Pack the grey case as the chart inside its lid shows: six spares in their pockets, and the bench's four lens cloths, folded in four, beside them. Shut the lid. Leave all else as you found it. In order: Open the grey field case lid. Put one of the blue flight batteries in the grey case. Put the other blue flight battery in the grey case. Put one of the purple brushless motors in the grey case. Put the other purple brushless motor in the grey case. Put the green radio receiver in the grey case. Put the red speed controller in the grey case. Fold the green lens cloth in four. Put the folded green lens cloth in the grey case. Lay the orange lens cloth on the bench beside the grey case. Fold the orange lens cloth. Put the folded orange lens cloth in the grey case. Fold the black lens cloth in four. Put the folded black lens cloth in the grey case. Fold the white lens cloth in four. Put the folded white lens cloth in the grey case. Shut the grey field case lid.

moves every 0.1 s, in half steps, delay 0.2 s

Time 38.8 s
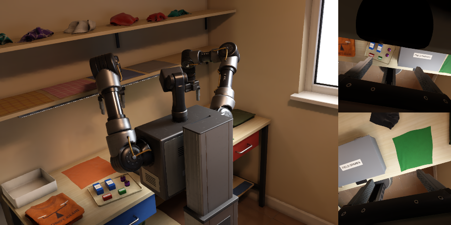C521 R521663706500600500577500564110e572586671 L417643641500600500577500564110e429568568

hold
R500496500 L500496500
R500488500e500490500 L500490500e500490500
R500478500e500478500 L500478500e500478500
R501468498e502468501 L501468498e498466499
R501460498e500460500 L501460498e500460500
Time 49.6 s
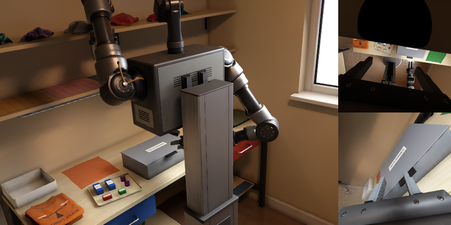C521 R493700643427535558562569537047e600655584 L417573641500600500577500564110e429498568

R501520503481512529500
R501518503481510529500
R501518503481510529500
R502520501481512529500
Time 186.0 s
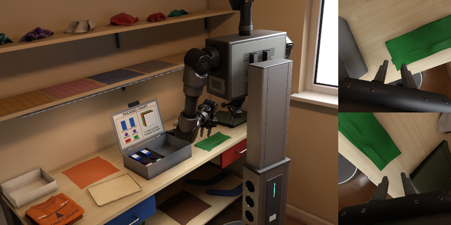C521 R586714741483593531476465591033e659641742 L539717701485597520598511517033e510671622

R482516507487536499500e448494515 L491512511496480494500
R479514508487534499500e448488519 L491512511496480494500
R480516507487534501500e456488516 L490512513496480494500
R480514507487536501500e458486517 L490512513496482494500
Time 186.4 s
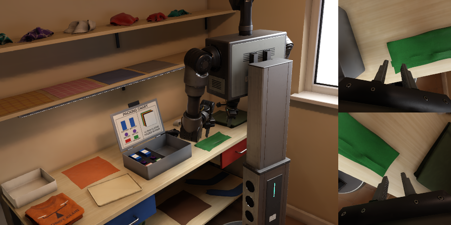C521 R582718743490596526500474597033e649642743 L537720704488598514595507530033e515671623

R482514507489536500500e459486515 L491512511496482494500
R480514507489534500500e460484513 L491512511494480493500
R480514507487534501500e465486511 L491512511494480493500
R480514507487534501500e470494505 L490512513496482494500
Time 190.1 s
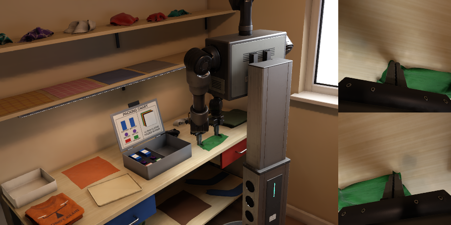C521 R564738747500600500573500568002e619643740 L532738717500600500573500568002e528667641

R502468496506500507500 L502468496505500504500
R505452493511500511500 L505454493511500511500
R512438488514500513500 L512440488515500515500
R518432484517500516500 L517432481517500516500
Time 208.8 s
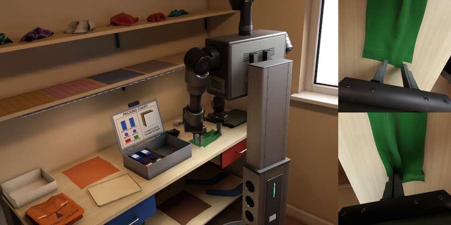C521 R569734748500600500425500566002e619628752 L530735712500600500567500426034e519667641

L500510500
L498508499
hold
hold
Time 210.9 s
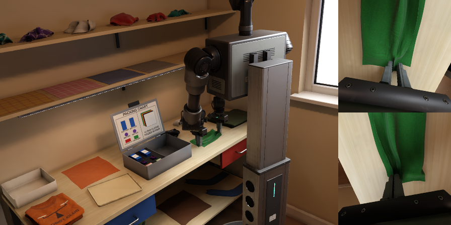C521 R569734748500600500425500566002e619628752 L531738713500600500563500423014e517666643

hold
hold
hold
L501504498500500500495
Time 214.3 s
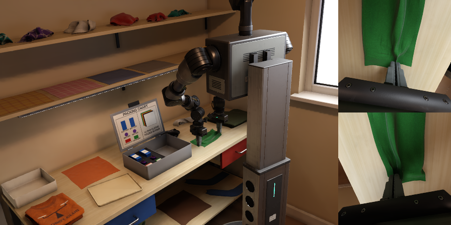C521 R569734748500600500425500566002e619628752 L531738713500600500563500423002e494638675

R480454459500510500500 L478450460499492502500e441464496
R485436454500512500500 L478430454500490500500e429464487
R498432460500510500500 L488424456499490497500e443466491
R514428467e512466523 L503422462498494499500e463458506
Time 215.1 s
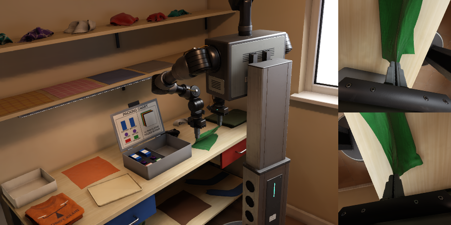C521 R569714737499600501430499572002e621620757 L529717701500600500569500428002e479621679

R532430466e487422525 L533424464e525414550
R535438463e482422521 L536430461e531422544
R539444460499502497500e485432515 L542436457e536438539
R543450455e492454509 L546444454e551440539
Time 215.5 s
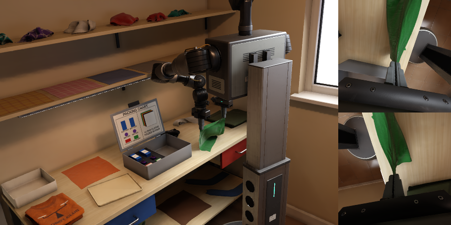C521 R575699731499600501430499572002e621606763 L535701695500600501569501428002e481606687

R547452451e489460506 L548448449e560444538
R551456446e479454504 L553452442
R552462444e471462501 L556458441
R537474459 L540472458
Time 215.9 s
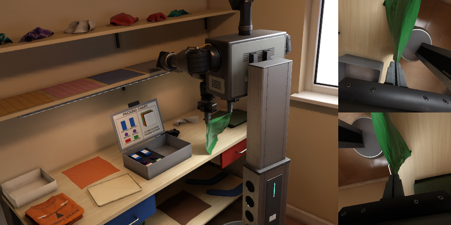C521 R584688722500600500431499572002e618594765 L545688686500600501569500428002e491593695

R516490483 L517488481
hold
hold
hold
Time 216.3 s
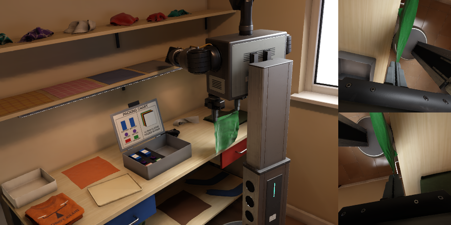C521 R592682714500600500431500572002e614589765 L553682677500600500569500428002e502590700

hold
hold
R502500496 L503500499
hold
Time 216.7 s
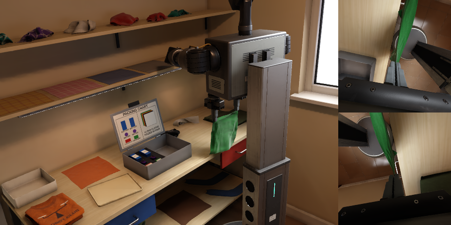C521 R591682714500600500431500572002e614589765 L553682677500600500569500428002e501590700

hold
R500500500
hold
L501500498
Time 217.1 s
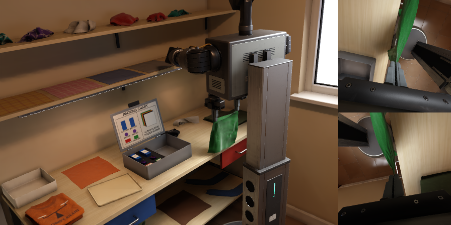C521 R591682714500600500431500572002e614589765 L553682677500600500569500428002e502590700

hold
hold
hold
hold
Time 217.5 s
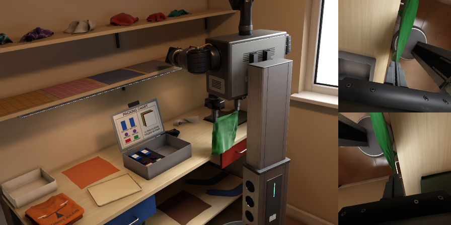C521 R591682714500600500431500572002e614589765 L553682677500600500569500428002e502590700

hold
hold
hold
hold
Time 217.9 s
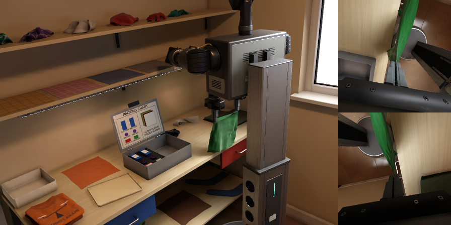C521 R591682714500600500431500572002e614589765 L553682677500600500569500428002e502590700

hold
hold
hold
hold
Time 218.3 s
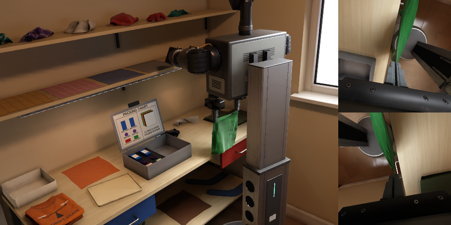C521 R591682714500600500431500572002e614589765 L553682677500600500569500428002e502590700

hold
hold
hold
hold
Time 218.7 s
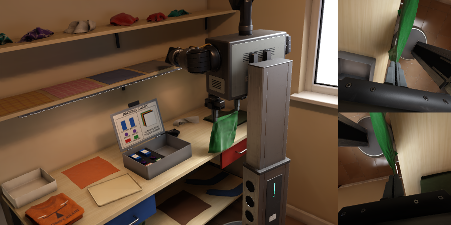C521 R591682714500600500431500572002e614589765 L553682677500600500569500428002e502590700

hold
hold
hold
hold
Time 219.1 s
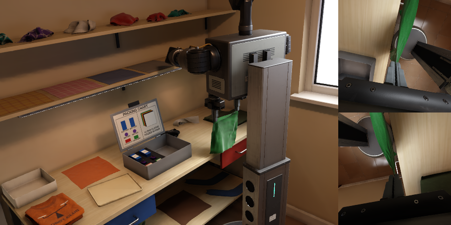C521 R591682714500600500431500572002e614589765 L553682677500600500569500428002e502590700

hold
hold
hold
hold
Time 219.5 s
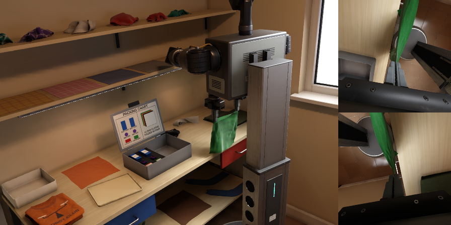C521 R591682714500600500431500572002e614589765 L553682677500600500569500428002e502590700

hold
hold
hold
hold
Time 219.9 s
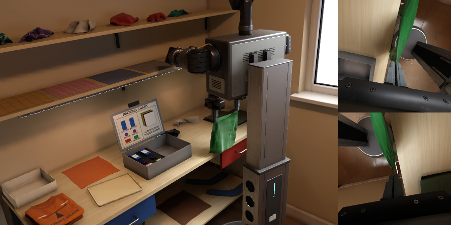C521 R591682714500600500431500572002e614589765 L553682677500600500569500428002e502590700

hold
hold
hold
hold
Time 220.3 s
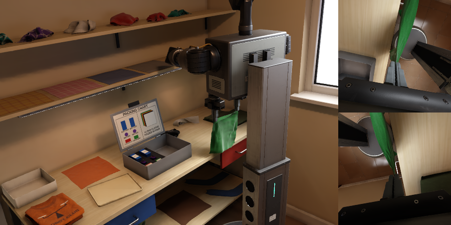C521 R591682714500600500431500572002e614589765 L553682677500600500569500428002e502590700

hold
hold
R503502497498500499500 L503504497498498499500
R516520483493500495500 L516520483493498495500
R528542471489500489500 L528540471489500489500
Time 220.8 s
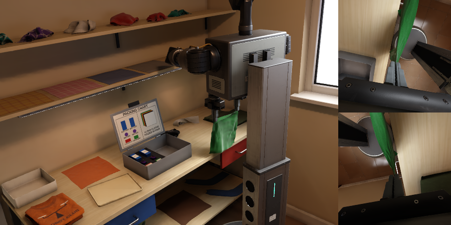C521 R591682714500600500431500572002e614589765 L553682677500600500569500428002e502590700

R524556473489500489500 L524554473489500489500
R513560486492500492500 L512560488492500492500
R503566497 L502568496
R499572502 L497572501
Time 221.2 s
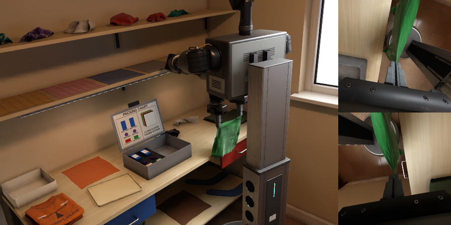C521 R596691709506600494431509572002e616597764 L557691672506600493569491428002e500599698

R497574503 L497572503
R496570505e514548487 L496570505e493548480
R495562507e511538489 L493562506
R492552509501500503500e508528491 L492552509502500501500
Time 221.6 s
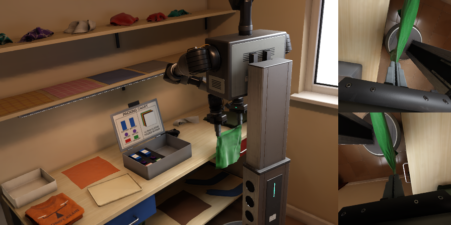C521 R595706709508599493431511572002e620609761 L557706673507599492569490428002e498612692

R481544518503500503500e506522492 L481544518503500503500
R470538531507500505500 L472538529507500505500
R460534542506500507500 L461534540507500505500
R453530549506500507500 L453532549507500505500
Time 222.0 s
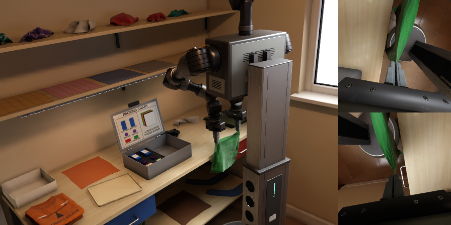C521 R593717712506600494431509572002e621616759 L554717676505600494569492428002e497619689

R449526554506500507500 L448526556507500505500e467508481
R446522555507500505500 L445522557507500505500e467508481
R447516553505500504500 L449516554505500504500
R450512551 L452512551
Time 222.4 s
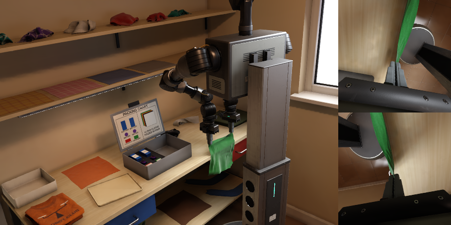C521 R583723723502600498430503572002e620618758 L544723686502600498569497428002e492621686

R455508550 L454508548
R455508548502502501500e467490495 L454508548
R455506550 L455506550
R453504549502500501500 L453506549
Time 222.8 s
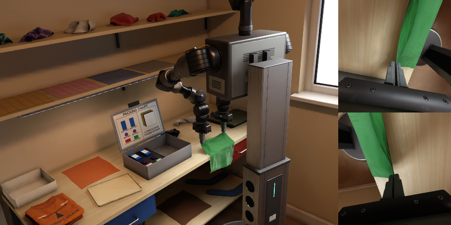C521 R573726734500600499430501572002e615618757 L534726697500600500569499428002e486620684

R453504549 L453504549
R454504548 L454504548
R454504548 L455504548e499488506
R453504549 L455504550502498501500
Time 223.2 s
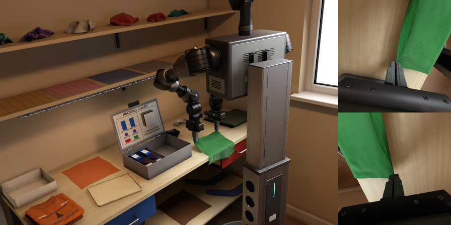C521 R563727744500600500431500572002e608616755 L524727707501600499569499428002e484617684

R453504549 L453504549e500500500
R454504548 L454504548e502510496
R454502548 L454504548
R456502547 L457502545
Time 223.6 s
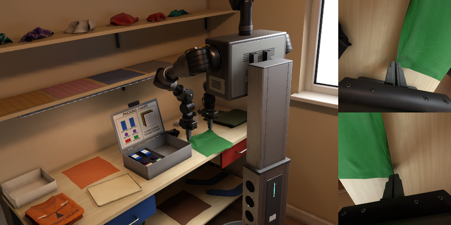C521 R553728754500600500431500572002e599617751 L514728717500600500570500428002e483616684

R474502530 L472500529
R491500511
hold
hold
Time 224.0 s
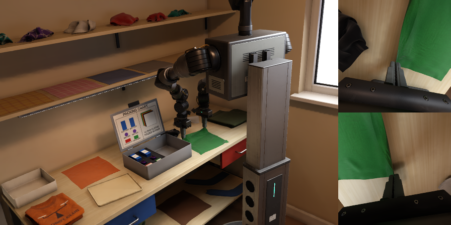C521 R545729762500600500431500572002e589619743 L507729725500600500570500428002e485617685

hold
hold
hold
R499500502 L497500501
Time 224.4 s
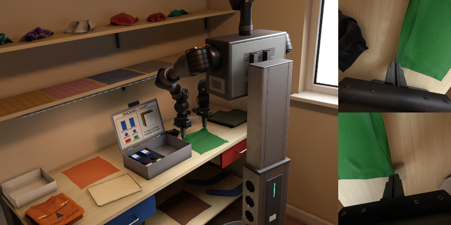C521 R545728761500600500431500572002e589619743 L507728725500600500570500428002e485617685

R499500502 L497500501
hold
hold
R506490492500502500500 L505492493500502500500
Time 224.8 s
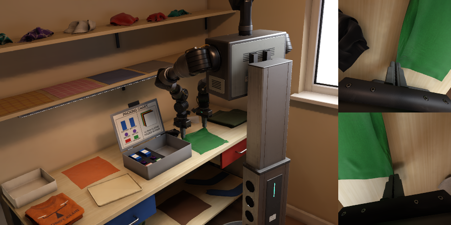C521 R545728762500600500431500572002e589619743 L507728725500600500570500428002e485617685

R512478481500504500500 L511484485500504500500
R519472476500504500500 L513480479500506500500
R521474470500504500500 L517482475
R525478463498504499500 L521484472500504500500
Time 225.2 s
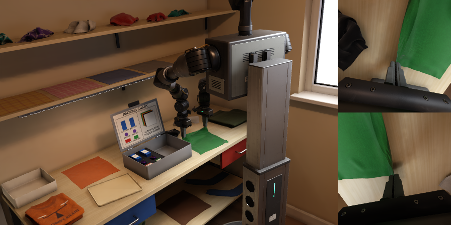C521 R547726759500600500432500573002e592617746 L508726723500600500568500427002e484616685

R526480459498504499500e533482525 L521486470500504500500
R529484458500506500500e532486522 L523490466500506500500
R533490453500506500500 L525494463
R535496448 L526498459498504499500
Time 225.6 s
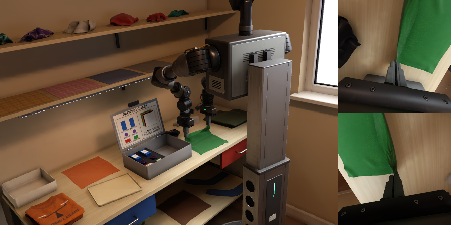C521 R552721752500600500434500575002e599613752 L512723717500600501566500425002e480614683

R537502448498504499500 L528502460498504499500
R537508448500506500500 L528506460500506500500e503506499
R535512448500506500500 L528510460500506500500
R535516450500504500500 L527514462500504500500
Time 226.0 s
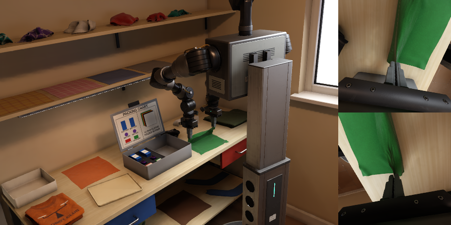C521 R560721741500600500437500578002e606614755 L518723709500600500563500423002e478615682

R534522451498504499500 L527520462500504500500
R530528454 L525524463500504500500
R529532458500504500500e509526489 L523526466500504500500
R525534463 L521530472
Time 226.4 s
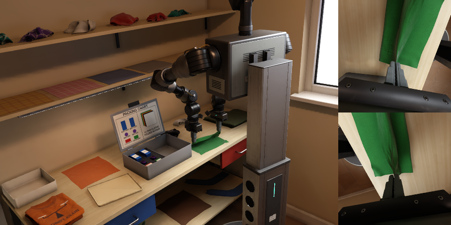C521 R567725731500600500439500580002e610618755 L523727701500600500561500420002e479618681

R523538466 L517532475
R521542472 L514534478
R516540477 L512532483
R508524486 L507520488
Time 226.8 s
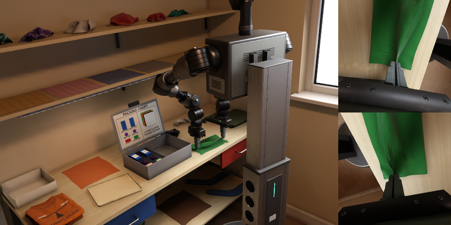C521 R572732723500600500440500580002e612624752 L527733695500600500560500420002e482623679

L503508497
hold
L500500500
hold
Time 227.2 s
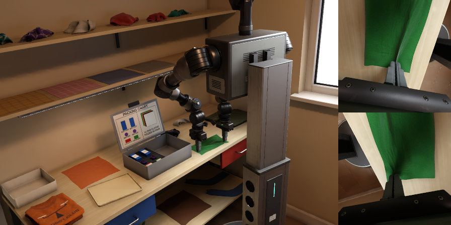C521 R574736721500600500440500580002e614628750 L529737693500600500560500420002e484627678

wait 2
R503510497 L500506500
R504516495500500500510 L500514500500500500510
R505514493500500500505 L503512497500500500506
R502506494500500500508 L504504495500500500512
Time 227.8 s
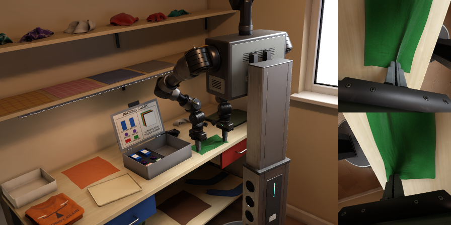C521 R574737721500600500440500580002e614629750 L529737693500600500560500420002e484627678

R504504495 L505502493
R504502495500500500508 L503502493500500500514
R504502495 L503502493
R504502495500500500504 L505502493500500500507
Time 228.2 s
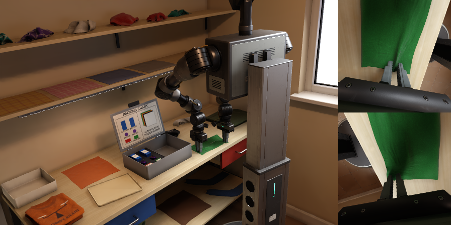C521 R575738720500600500441500580013e614630749 L530738692500600500560500420020e484629677

R504502495 L506502492
R504502495501500498504 L506502492500500500507
R504502495 L506502492
R502502494 L505502493
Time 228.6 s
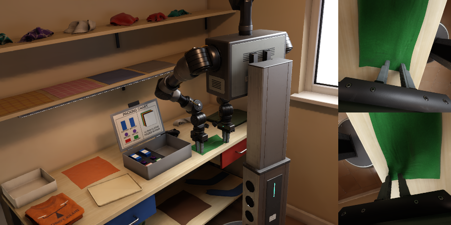C521 R575738719499600500441500580022e615630749 L531738691500600500560500420033e484629677

hold
R502498496 L502500496
R501490498 L501490498
R500476500 L500476500
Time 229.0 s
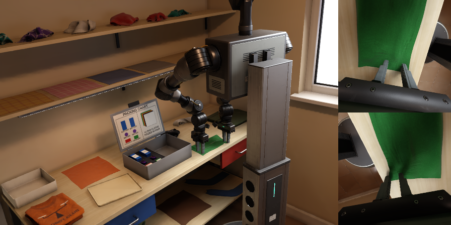C521 R576738718500600501441499580022e614630749 L531738690500600500560500420034e485629677

R500456500e498472519 L499456502
R500446500e497464523 L498446499
R500462500 L500460500
R500486500
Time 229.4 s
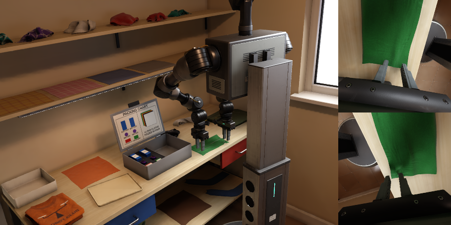C521 R576732718500600501441500580022e615628751 L531732690500600500560500420034e483627677

hold
hold
hold
hold
hold
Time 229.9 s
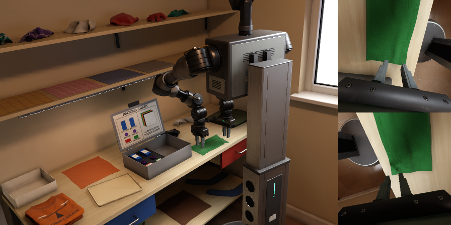C521 R576728718500600500441500580022e614624753 L531729690500600500560500420034e481624679

L501500498
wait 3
R497498503500484500518 L498466499500516500507
R493496506500468500500 L494434498500530500500
R492494509500462500500 L488422497500538500500
R494496508500462500500 L488432493500538500500
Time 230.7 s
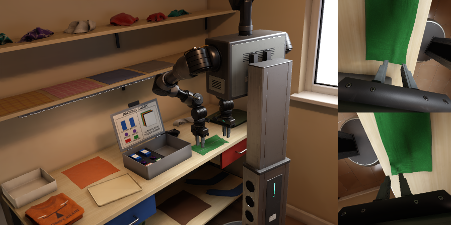C521 R576728718500600500438500578027e614624753 L531726690500600500557500417039e481623679

R494498508500460500500 L486446492500538500500
R494498508500462500500 L484460491499538502500
R494498508500462500500e485482504 L482472490497538501500e487466505
R494498508500462500500 L481480488498538499500e484468502
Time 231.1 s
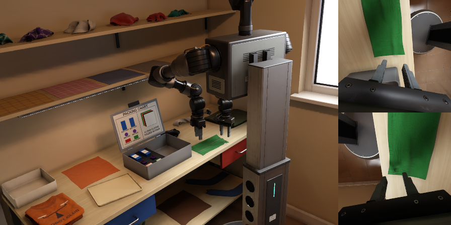C521 R574728720500600500418500557040e611621754 L529712689500600501532500405041e476611682

R492498509500462500500e495494502 L476484485500538500500e478476495
R492500509500462500500e506504501 L472484484500538500500e476480490
R494500508500462500500 L471486481500538500500e473480486
R494500508500462500500 L469486480500538500500
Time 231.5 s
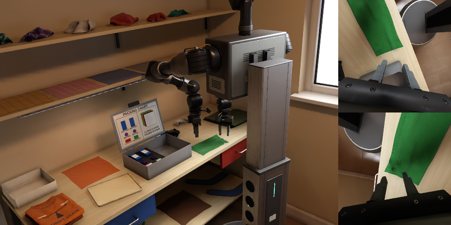C521 R573727722500600500406500533040e609619754 L525707686500600500505500400041e473605682

R494500508500462500500 L466488477500538500500
R493500510499462502500e501498503 L463490475500536500500e461494468
R492502509499462502500e510506502 L459490474500536500500e453504456
R492506509499462502500e506506501 L456492470500538500500
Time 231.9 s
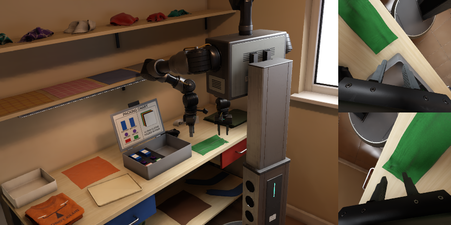C521 R571727724500600500400500505040e608618754 L518704682500600500477500403041e467601679

R492512508499462502500 L454492470500538500500
R492514508498462504500e503506497 L452494469500538500500e453496447
R494516508498462504500e510514496 L450494465500538500500e450506433
R494518508498462504500 L446496464500538500500
